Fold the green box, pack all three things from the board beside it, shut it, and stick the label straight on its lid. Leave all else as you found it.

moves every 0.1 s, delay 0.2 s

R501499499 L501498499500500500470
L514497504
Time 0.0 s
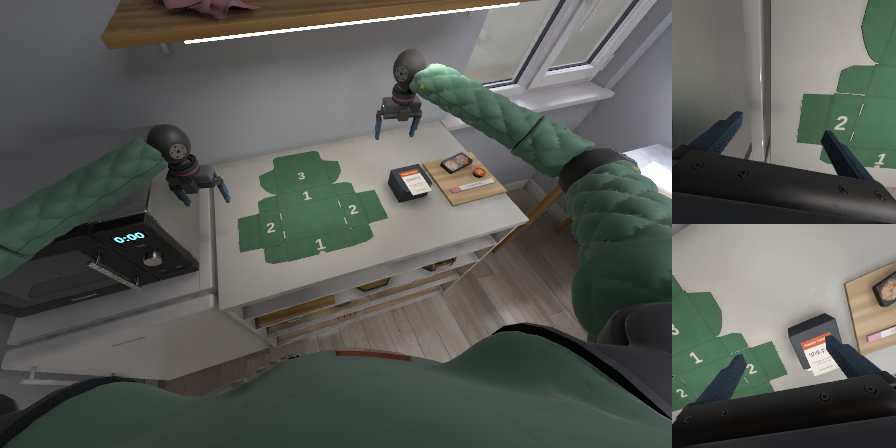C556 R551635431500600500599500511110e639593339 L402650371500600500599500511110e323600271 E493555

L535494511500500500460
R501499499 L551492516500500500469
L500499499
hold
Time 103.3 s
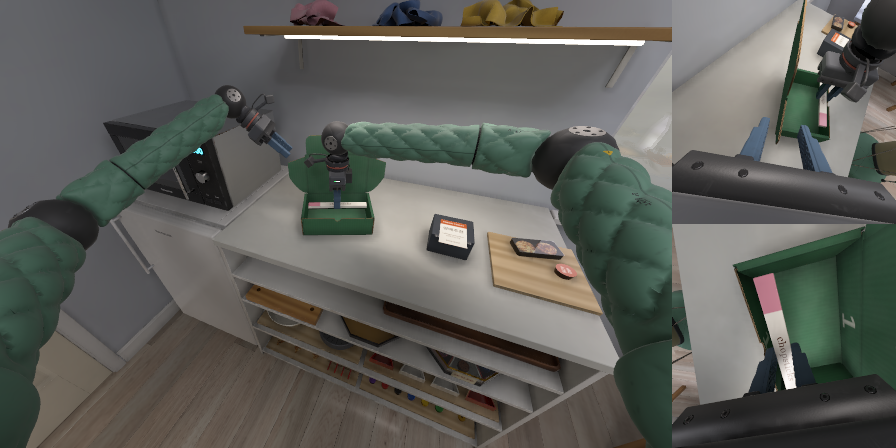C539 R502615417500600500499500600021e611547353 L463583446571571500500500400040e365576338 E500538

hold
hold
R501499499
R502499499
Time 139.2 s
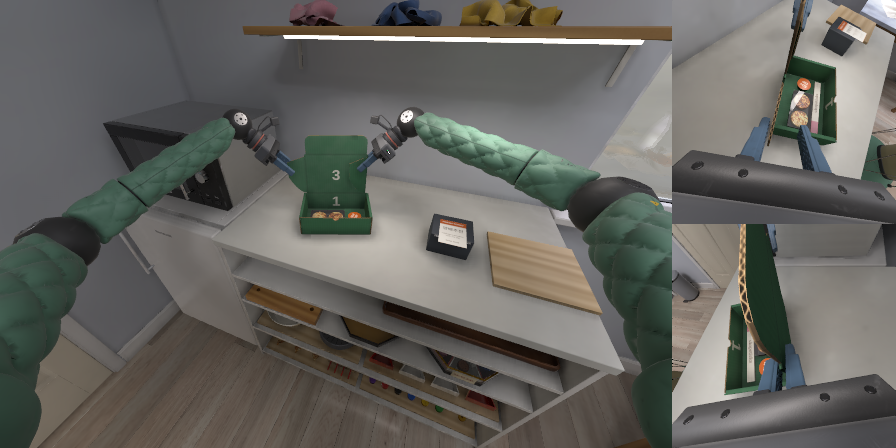C538 R521598446430571499499500600007e632566342 L462597443571570501501500400040e360585333 E500538

L507498480
L511498480
L515498481
L519498484
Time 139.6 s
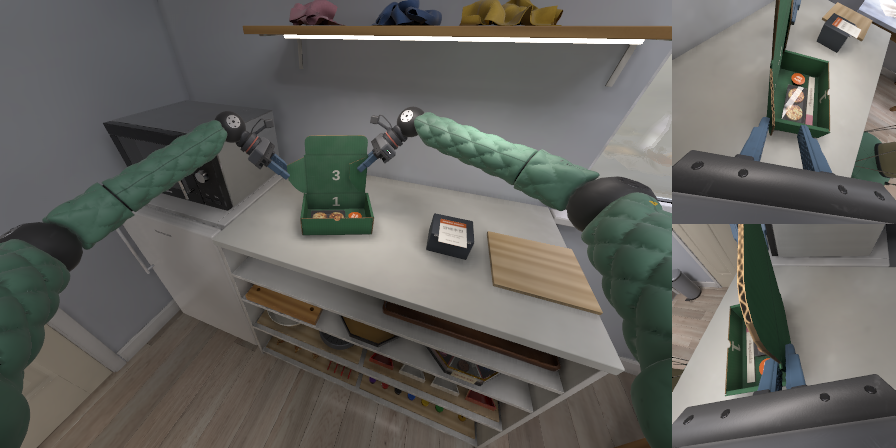C538 R521597446430571497497501600007e631566342 L463597435571570501501500400040e356585330 E500538

L522498488
L523498493500500500500
R500499499502501500500 L521499495500500500491
R500499493508501501500 L514502494
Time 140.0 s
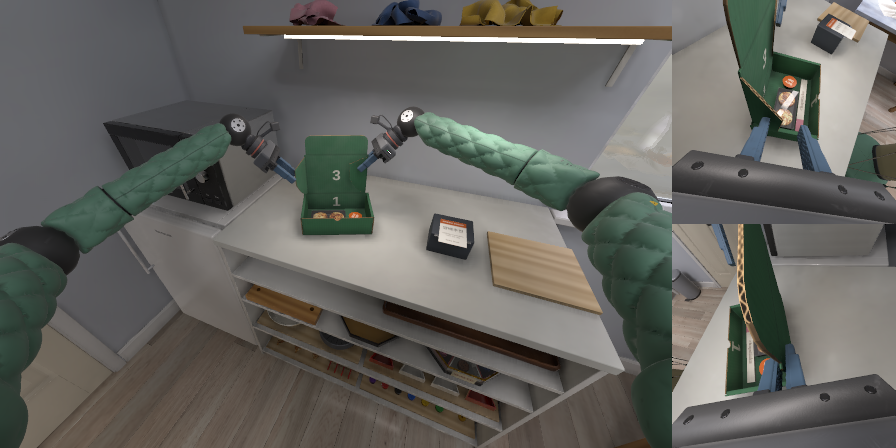C538 R521597446430571498498501600007e632566342 L470597430571571501501500400040e357586331 E500538

R500500487515501501500 L505505492500500500482
R500501483518501501500e520507486 L500507491e501505499
R500502483519501500500 L500508491500501500491e501505499
R499503483519500500500 L501509492
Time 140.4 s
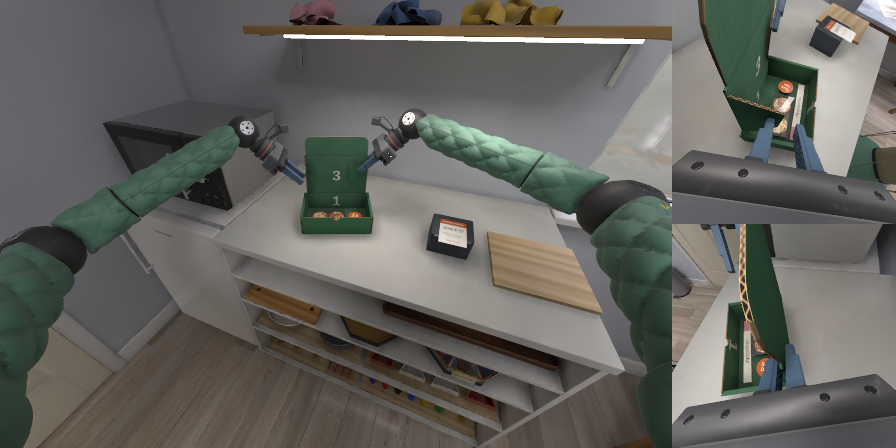C538 R521598443429570508499487599007e639567337 L474599428571571501502500400022e356587330 E500538

R499505484519500501500 L501511493500500500494
R499506485519500501500 L500511494
R500507485519500501500 L500511494500500500495
R500508485518500500500e512509488 L500511493
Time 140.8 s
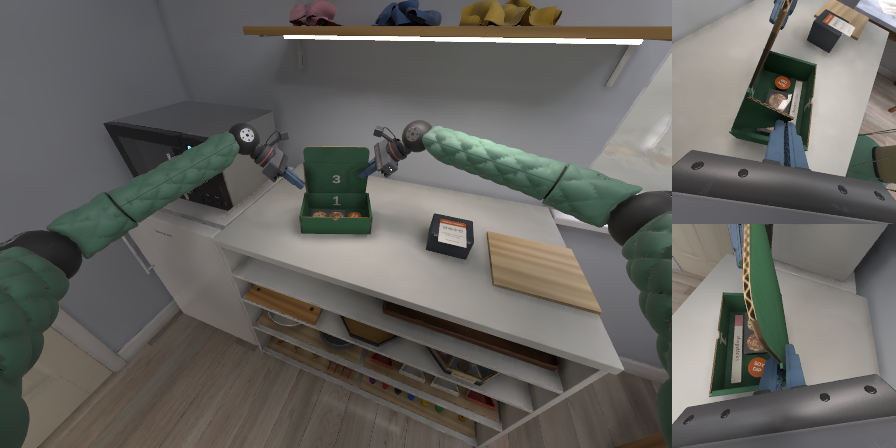C538 R521599437429565527499460592007e649570329 L474604425571571501501500400003e355589329 E500538

R500508486518500500500 L500512492
R500510487519500500500 L500513492
R500510487518500500500 L500513493
R500511488518500500500 L500514493
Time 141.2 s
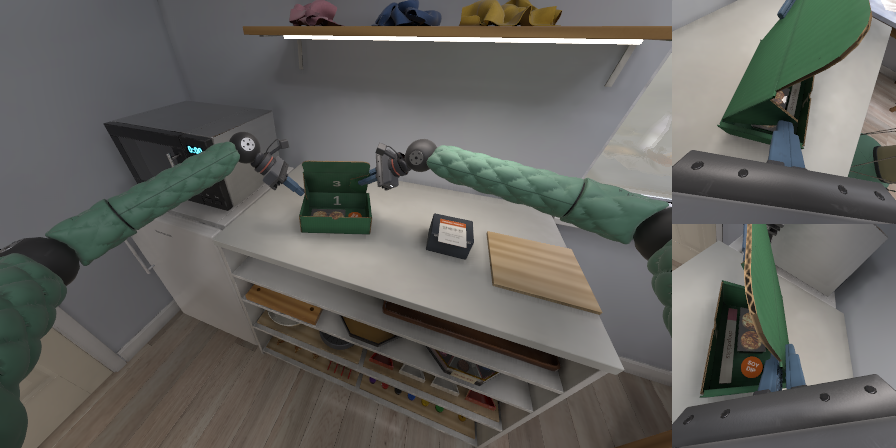C538 R521603432429555544500437578007e655573323 L474609423571571501501500400000e354592327 E500538

R500511490517500500500 L500513494
R500507493511499500500 L501507496
R499503496 L501502498
R499500499501500500500
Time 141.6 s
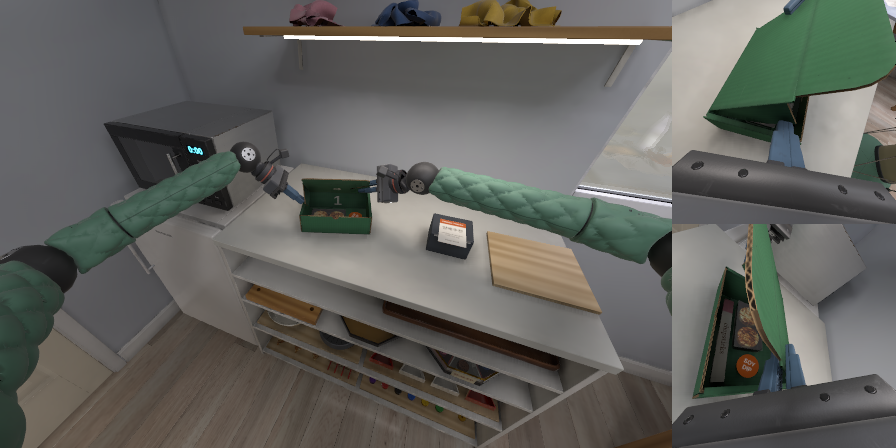C538 R521607428429543556499420560007e659579318 L474615421571571501501500400000e353594325 E500538

hold
R499499499
L499495498501500500500
L492481493502500502500e497490501
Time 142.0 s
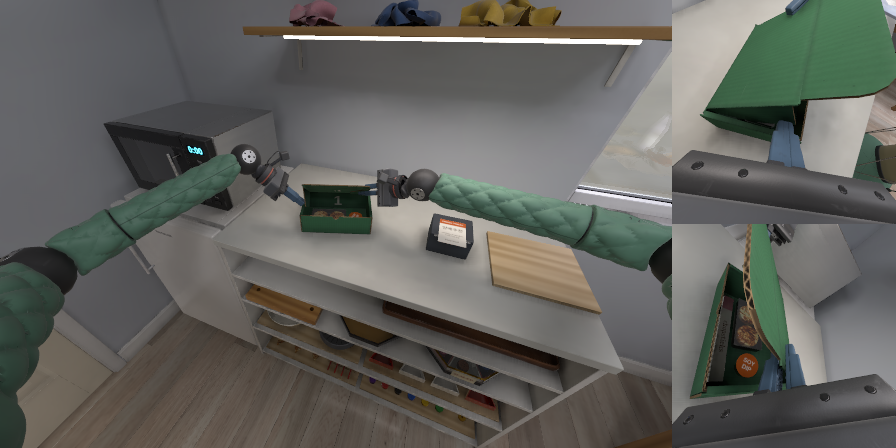C538 R521608428429542556499419559006e659579317 L474615421571571501501500400000e353594325 E500538

L486464489503500505500e491478500
L492453489504501507500e496473506
L505451490504501507500e505474513
L516451492504501506500
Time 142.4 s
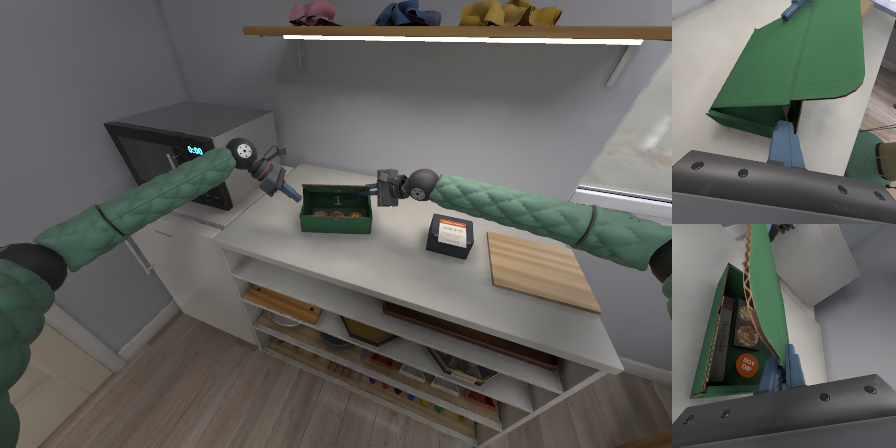C538 R521608428429542556499419559006e659579317 L470606418567574503501503400000e349586324 E500538

L522454494504501506500
L529460495504501507500
L536467495504500507500
L544480496504500507500e534483529
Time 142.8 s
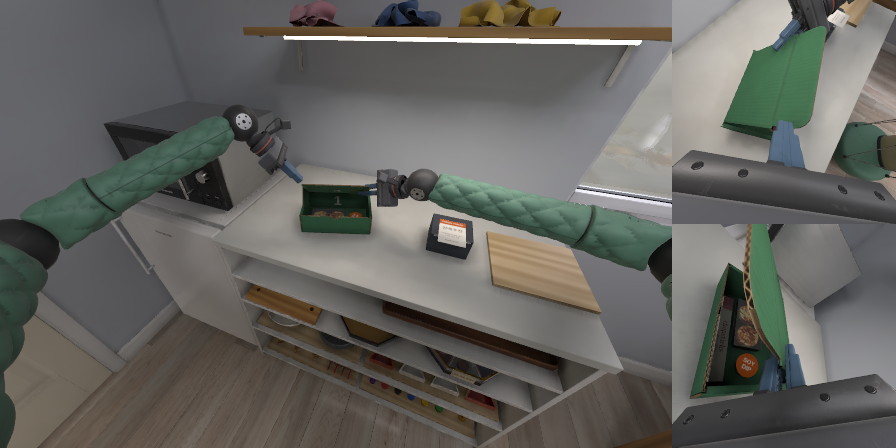C538 R521608428429542556499419559006e659579318 L477587415560580507499509400000e354576332 E500538

L548491498505501507500e538488529
L549498499504501506500e540491528
L549501498504501506500e542491527
L550503498504500506500
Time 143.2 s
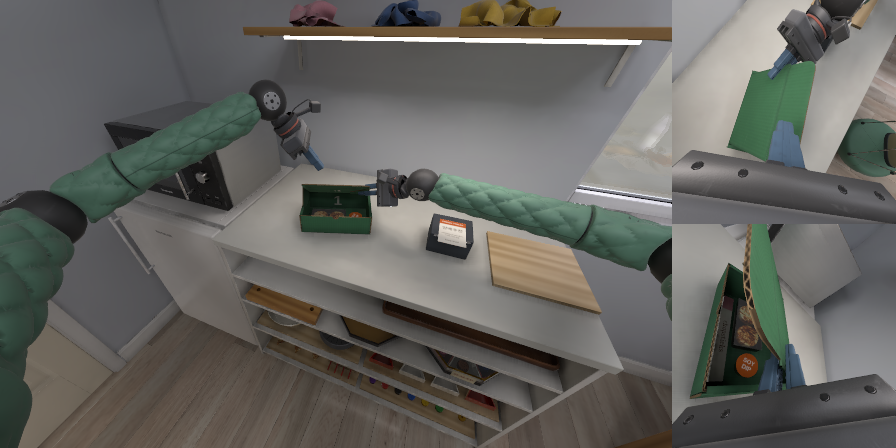C538 R521608428429542556499419559006e659579318 L495580414552585511497515401000e367569343 E500538

L547506498504500506500
L536515498503500504500
L522523497502501502500
L507522493
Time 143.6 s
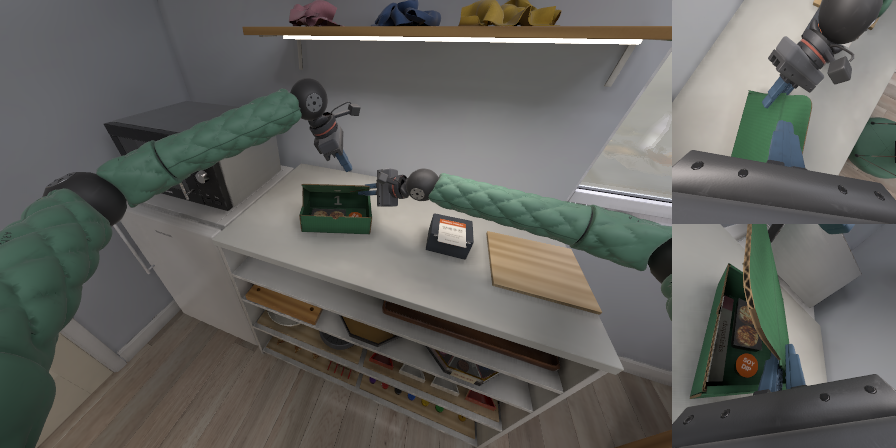C538 R521608428429542556499419559006e658579318 L515583414544588515495520402000e382566351 E500538

L500516489501500500500
L498514487
L499516489e498508498
L499518490e499511498
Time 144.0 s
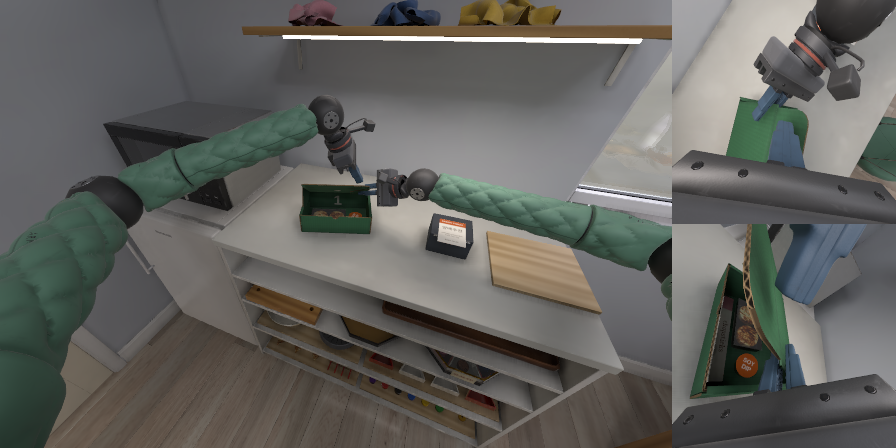C538 R521608428429542556499419559006e658579317 L519592411543589517494521402000e382571350 E500538

L499521490e500514498
L499525488
L499524489
L499521497
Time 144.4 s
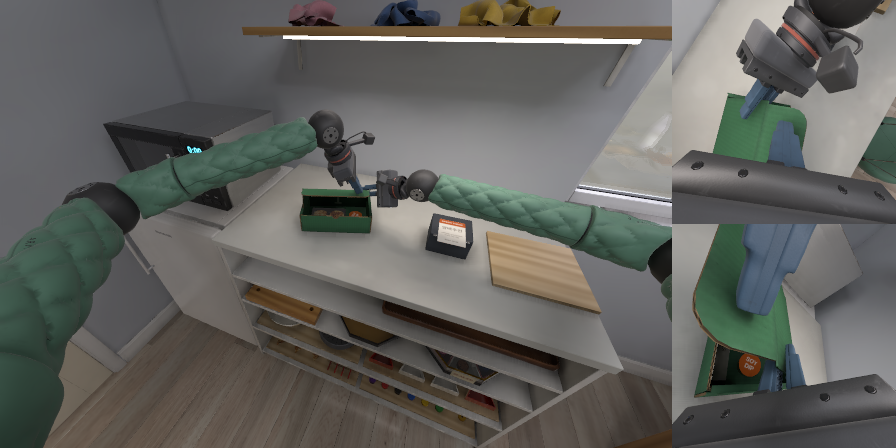C538 R520608427429542556498419558007e658579317 L518599408543588517495522403000e380574349 E500538

L499519506
L499516512
L499513515
L498510516
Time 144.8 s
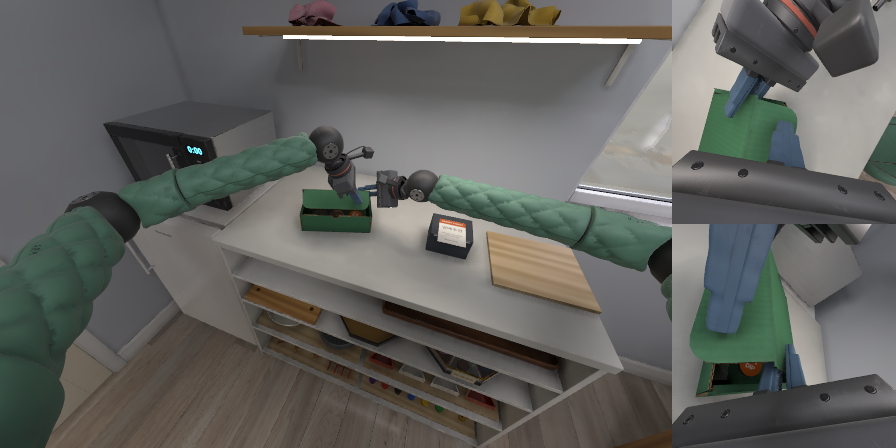C538 R521608428429542557498419558007e658579318 L519607408544588517494522403000e381578349 E500538

R499497497 L497509514
R498501494505500501500 L497510506
R498506491511499500500 L497512497
R498509490513499500500 L498511491
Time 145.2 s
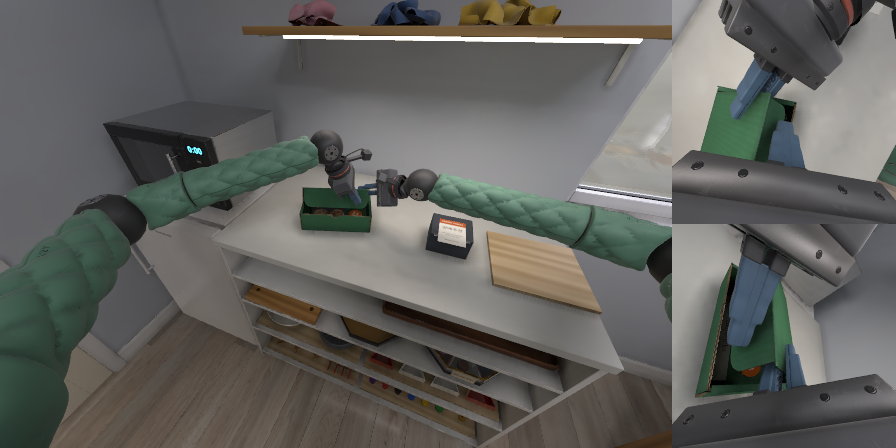C538 R521608428429541557499418558007e658581317 L518610414544588517494521402000e382580349 E500538

R499509491512499500500 L499508491
R498510492512499500500 L499506492
R498510493511499499500 L499504493
R497508494507499499500 L499501496
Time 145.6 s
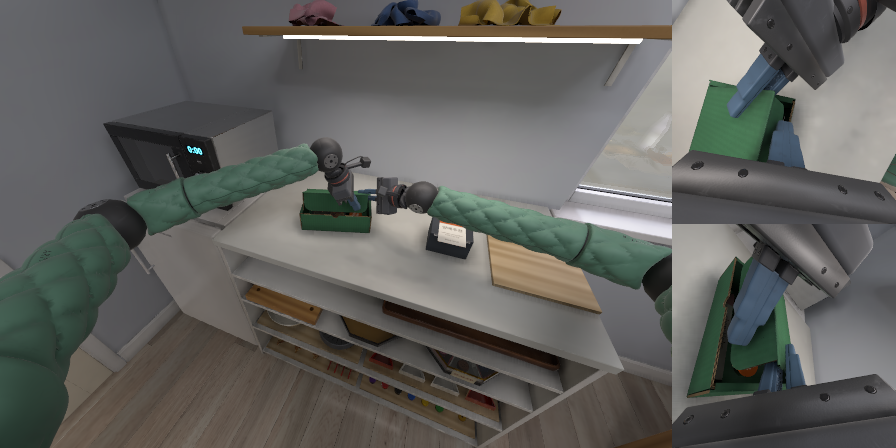C538 R521611426429531564499409542007e659593312 L518615411543589516494521402000e381582348 E500538

hold
hold
R498501496
L498494500e503497502
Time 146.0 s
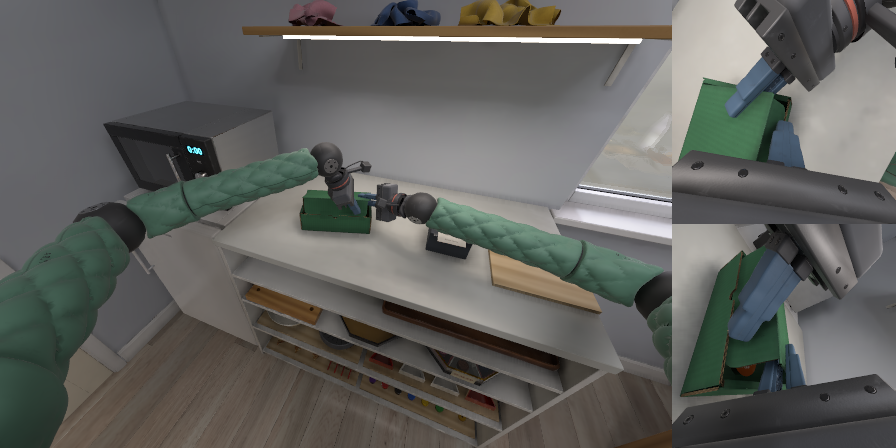C538 R521613425429526566498406535006e658598310 L518617409543589516494521402000e380583347 E500538

L496477498
L492460498500501500500
L486461505500502500500
L480473517
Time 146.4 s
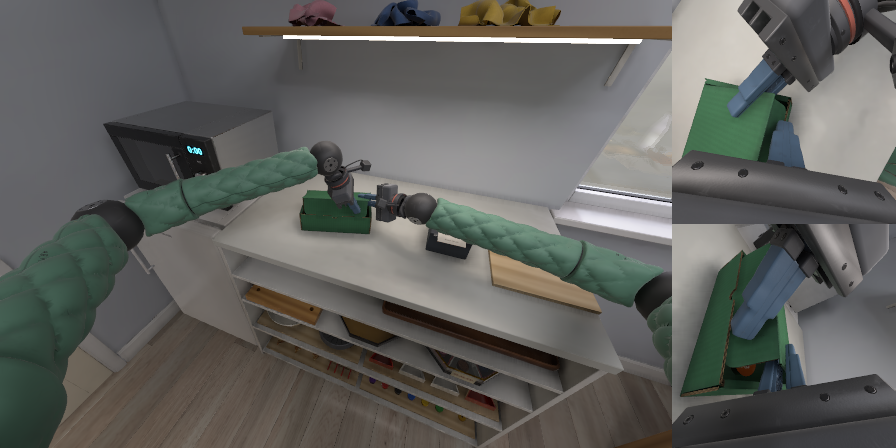C538 R521613425429526566498406535007e658598310 L517611409543589516494521402000e379579348 E500538

L476489528500501500500
L476502531500502500500
L482513523
R499500499500500500512 L490517512e501508499
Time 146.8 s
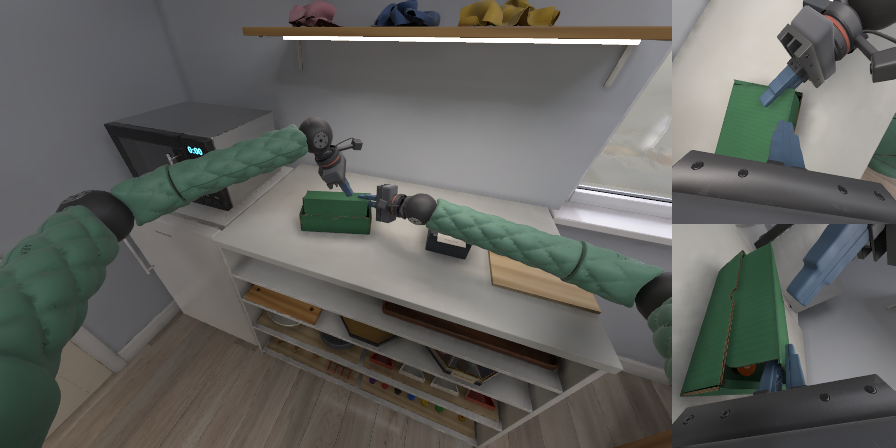C538 R521613425429526566498406535006e659598310 L509603418543589515492521402000e377576347 E500538

R500500499 L496511504
R504499498500500500514 L498503500
R521497496
R538494495
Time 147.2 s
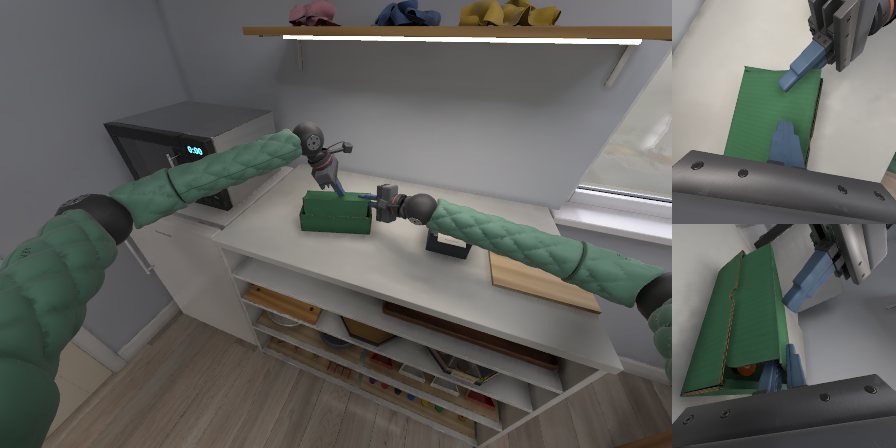C538 R521614425429526566498406535021e659597310 L506608423544589515491521403000e377577346 E500538

R543484495
R534476495499500500500 L500500498
R518480497494502498500 L499508496
R506491499487504496495 L498516494
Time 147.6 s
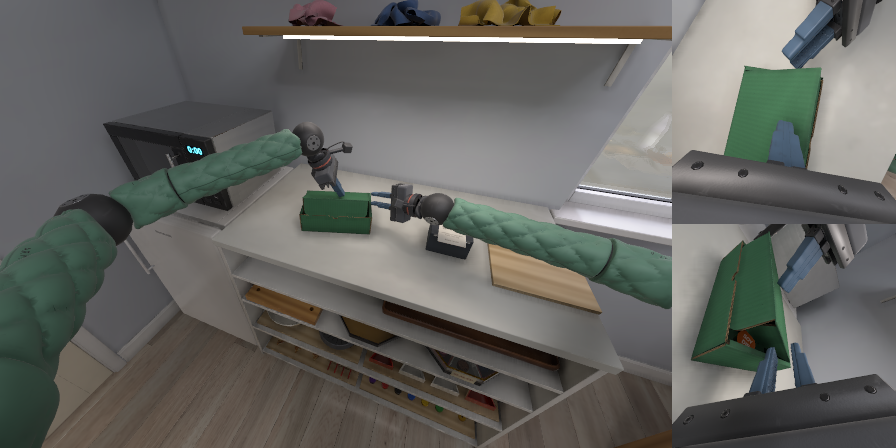C538 R535610423429526566498406535020e669584302 L506608422543589515491521403000e376577346 E500538

R499497500483505495500 L498523494
R499498501483505495493 L498522496
R499499501483505495500e490478518 L499518497
R500498502483505495500 L499515498
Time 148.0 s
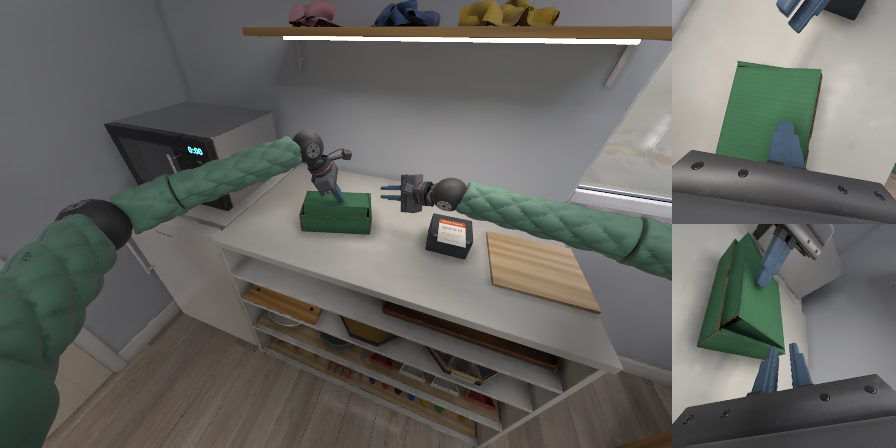C538 R539606424434540564496414551013e669573306 L506615421544589515491521403000e375582345 E500538

R500497503483505495500 L499513498
R500499505483505495497 L499516498
R499498508483505496500 L499516498
R499498509483505496500 L500513497499500501510
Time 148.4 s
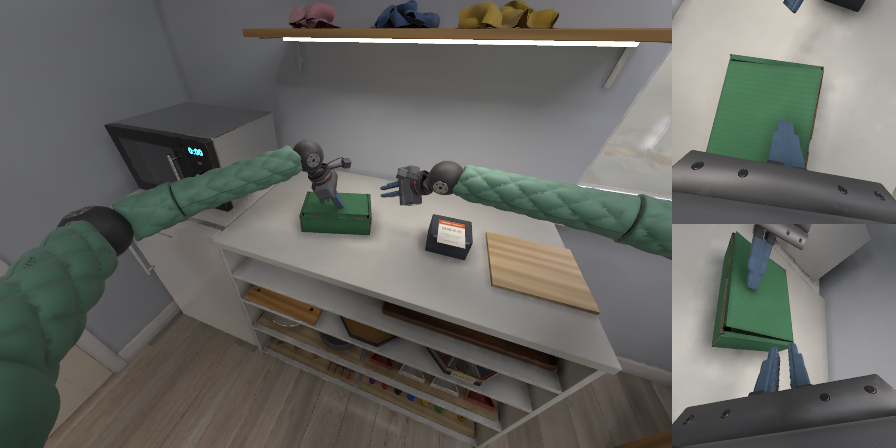C538 R539607425442559556496429570010e665566313 L505619421544588516491522403000e375584345 E500538

R499498509483505495500e481487523 L501496492502501501507
R499496510483505495500e478486525 L502477485505501500508
R499495508483505495500 L508466472507501499500
R500493505484505495496 L513463461508501499506e494487499
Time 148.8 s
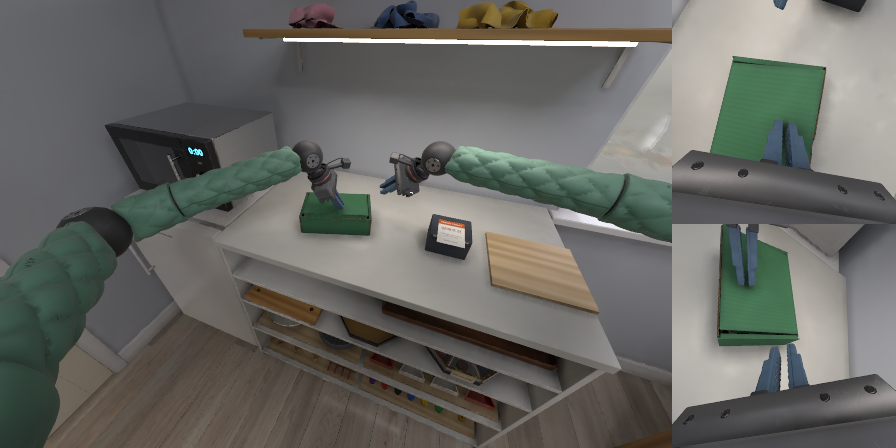C538 R539606429449575543498449586010e659559320 L506617419544588518490524403004e373582344 E500538

R500495503484505495500 L518476453508501499500e496493499
R500497505483505495493 L520485451507501499500
R500498506483505495500 L523493452507501499500
R499498506483505495500 L526495455507501499505
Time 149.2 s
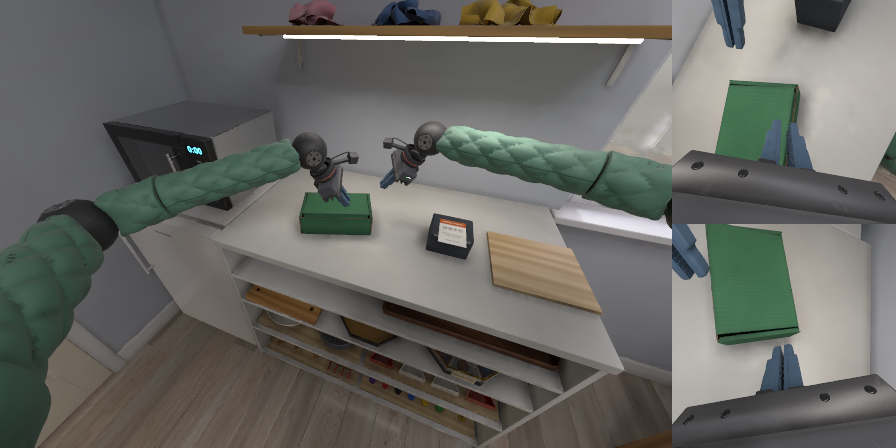C538 R540605432457586527502470596000e652555328 L512605403546584527490535407010e370578343 E500538

R499498505483505495500 L531496459507501499500
R499496505484505496500 L537495462507501499503
R500496502490504497500 L542496466507501499500
Re488499509 L544497470507500499500
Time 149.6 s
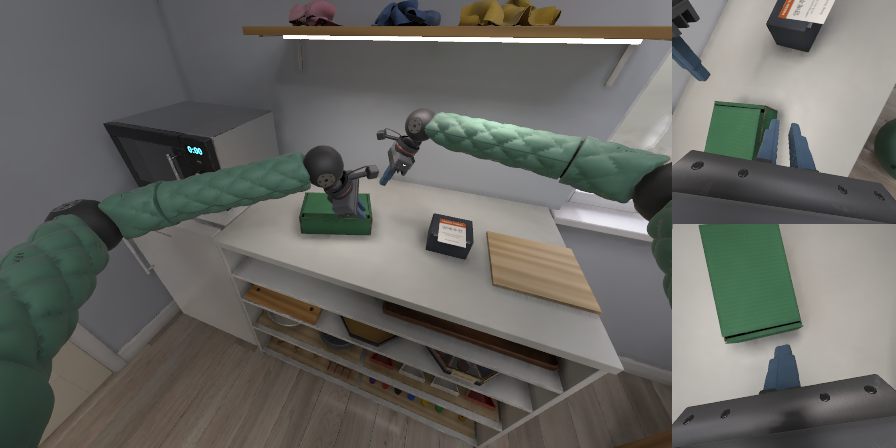C538 R540604434464593508507495600000e642552335 L524604385547581535489545411018e377580346 E500538

R500499498 L546498471507501499500
L546498472507501499505
L544499472507501499500e545505515
L543499473507501499503
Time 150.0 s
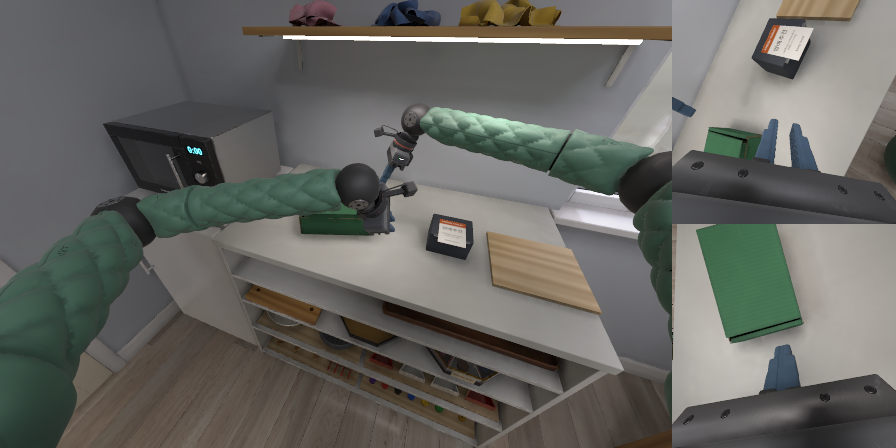C538 R540604435466594503510500600000e641551336 L545603372549576544489555417023e394583353 E500538

L543503475508501499500
L541507478509501498500
L528508487512501498500
L514505495516501498500
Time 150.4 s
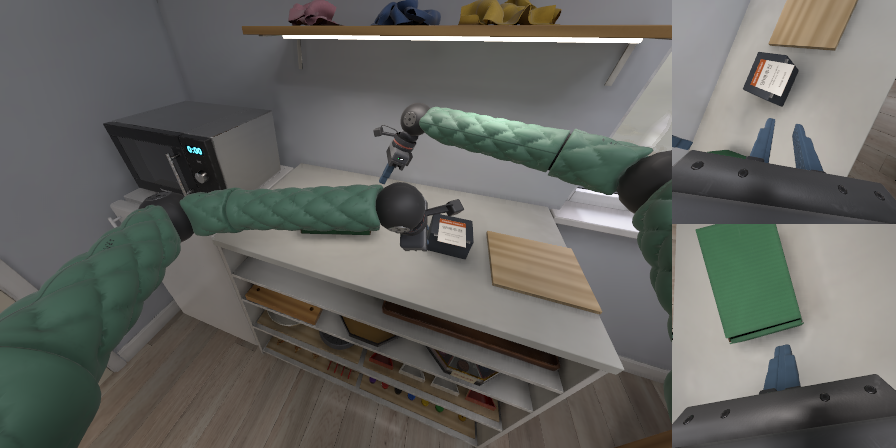C538 R540604435466594503510500600000e641551336 L560604363550571550489563423026e413584358 E500538

L506503500519501497500
L504504501520502497503
R499498499 L505506501519502497500
L505507502518502497500e501510497
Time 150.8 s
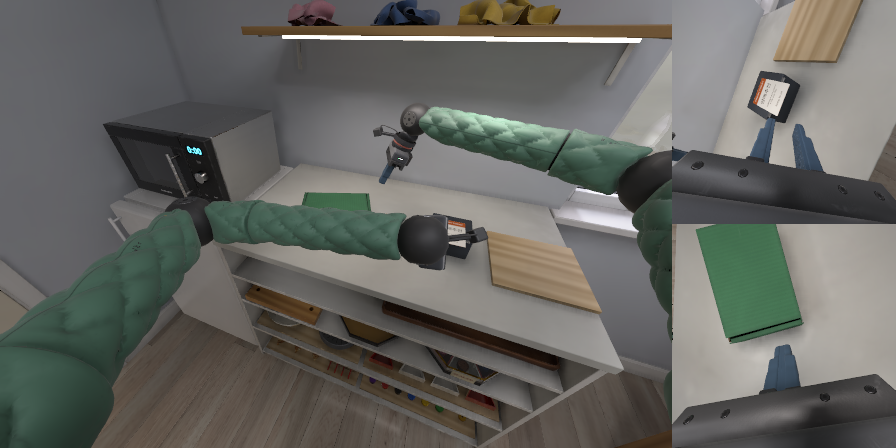C538 R539604435466594503510500600000e640551336 L567607361553555564490579440026e417588358 E500538

L505508503519502497500
L505509503519502498500
L505509503519501498500
L505508504518501497500
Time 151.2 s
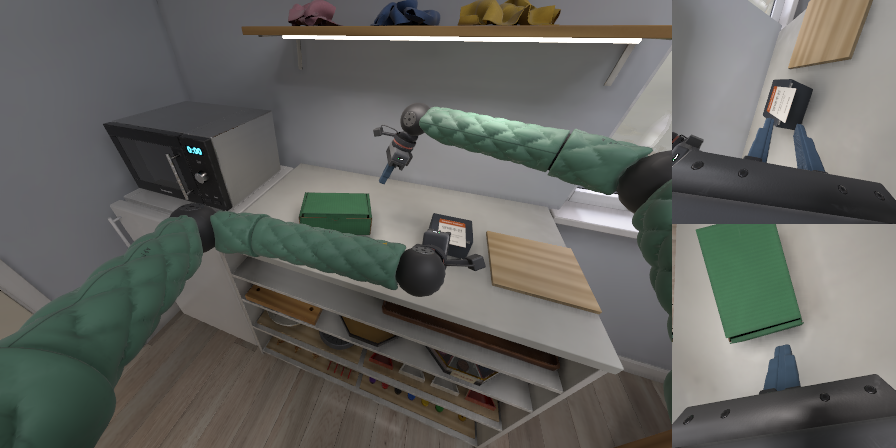C538 R539604435466594503510500600000e640551336 L570611363558532575492594466029e418593357 E500538

L507512506514501498500e502512497
L507516508509501499500e504510497
L505511506505501499500
hold
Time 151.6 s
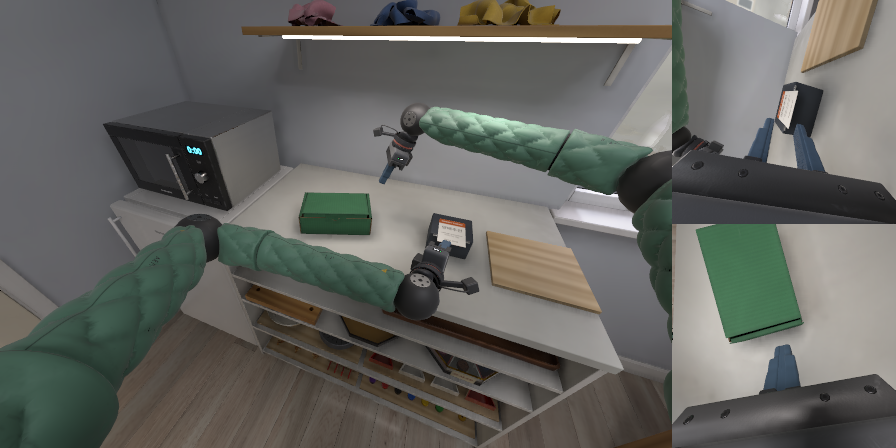C538 R539604435466594503510500600000e640551336 L572615365559516579494599485029e420598355 E500538

L499498499500500500500
hold
hold
hold
